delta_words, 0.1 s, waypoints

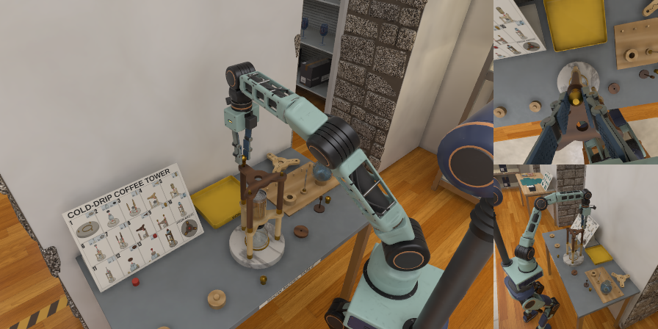R -18 699 929, 0 100 -1, 72 0 69, 24. Base. Camera 1846, 0 62 78, 100 1 0

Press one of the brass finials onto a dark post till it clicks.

R down 7 close 10 B500500500
